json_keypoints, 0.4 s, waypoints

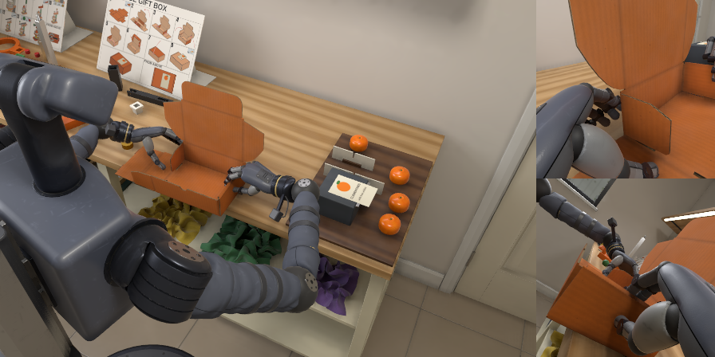R 510 61 848, -13 66 -74, -14 73 67, 8, tips 15 41 121, 22 65 125, 5 63 125, -10 43 56, -22 42 51. L 500 305 826, 10 -71 -69, -89 25 -38, 74, tips 26 -6 125, 20 -97 125, 4 -92 125, -12 -89 122, -27 -90 109. Base. Camera -170 -604 1815, 56 45 -70, 64 -77 2
{"right": {"points": [525.3, -17.6, 937.0, 511.8, 51.0, 838.4, 507.8, 71.3, 857.1], "thumb": [15.3, 41.0, 120.8], "index": [22.0, 65.3, 124.7], "middle": [4.9, 62.5, 125.3], "ring": [-10.4, 43.4, 55.7], "little": [-22.0, 42.1, 50.8]}, "left": {"points": [488.4, 391.2, 909.5, 458.4, 317.2, 808.4, 541.9, 293.8, 844.3], "thumb": [26.1, -6.0, 125.1], "index": [20.0, -97.4, 125.1], "middle": [4.3, -92.4, 125.1], "ring": [-12.5, -89.1, 121.8], "little": [-27.1, -90.3, 108.8]}, "base": [0.0, 0.0, 0.000]}

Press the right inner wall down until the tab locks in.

{"right": {"points": [518.1, 24.3, 958.9, 511.4, 54.6, 842.6, 507.9, 73.1, 849.3], "thumb": [20.8, 67.5, 106.7], "index": [20.7, 44.2, 117.3], "middle": [5.3, 47.7, 117.0], "ring": [-10.5, 43.6, 55.4], "little": [-21.5, 42.1, 50.8]}, "left": {"points": [487.0, 389.4, 901.6, 454.8, 317.0, 799.0, 541.8, 291.7, 836.5], "thumb": [15.0, -0.4, 124.1], "index": [21.4, -93.5, 125.8], "middle": [4.3, -92.6, 125.1], "ring": [-12.5, -88.9, 121.8], "little": [-27.1, -90.2, 109.0]}, "base": [-0.1, 0.0, 0.000]}
